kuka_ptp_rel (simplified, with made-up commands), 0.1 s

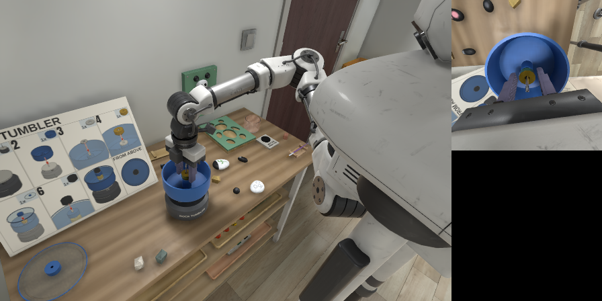R joints 26 112 -90 123 -71 78 160, 559 239 143, 0 0 -100, -91 -42 0, 41. Torso joints 593. Base. Camera 59 410 671, 66 -40 -63, -46 -89 8

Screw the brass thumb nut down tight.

PTP_REL {A1 -0.03, A2 -1.38, A3 0.69, A4 0.01, A5 -0.85, A6 1.28, A7 -10.07}
